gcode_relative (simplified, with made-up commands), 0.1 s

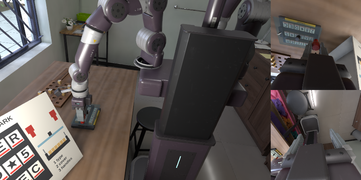R 306 -167 279, 0 0 -100, 0 -100 0, 94. L -111 457 79, 1 0 -100, -100 -6 -1, 29. Base. Camera -739 223 661, 84 1 -54, 8 -99 10

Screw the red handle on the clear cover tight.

T2 G91 G1 X0.0 Y0.0 Z0.0 A0.0 B0.0 C-7.6 S22.6
